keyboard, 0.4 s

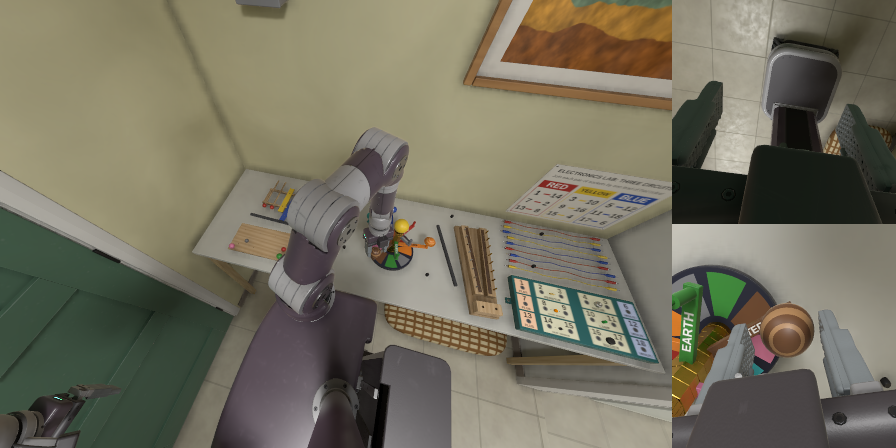R 151 771 365, 6 99 -16, -95 0 -32, 54. L -507 609 -99, 0 100 0, 26 0 97, 94. Base. Head -75 58. Camera 922, 0 85 53, 100 0 0

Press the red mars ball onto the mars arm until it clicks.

R> a27 r38 w19 k1 q14 j3 z15 L> s1
